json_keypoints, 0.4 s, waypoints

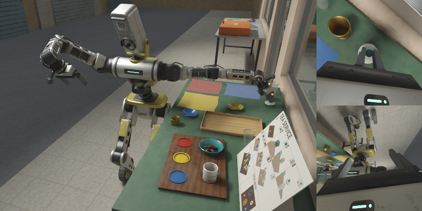R 369 -217 265, -57 17 -81, -10 -99 -14, 110. L -249 825 41, -25 52 -82, 90 44 0, 21. Base. Camera 1401 568 755, -85 -27 -45, -31 95 0
{"right": {"points": [437.1, -237.3, 362.2, 375.5, -152.5, 274.8, 362.9, -280.6, 256.2]}, "left": {"points": [-219.2, 763.5, 139.6, -231.2, 834.4, 41.5, -267.6, 816.4, 41.3]}, "base": [0.0, 0.0, 0.000]}

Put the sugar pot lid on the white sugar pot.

{"right": {"points": [436.4, -237.8, 362.3, 375.6, -152.9, 274.5, 362.9, -280.9, 255.8]}, "left": {"points": [-193.5, 758.5, 196.5, -208.5, 828.2, 98.2, -241.5, 811.6, 98.4]}, "base": [0.1, 0.0, -0.001]}
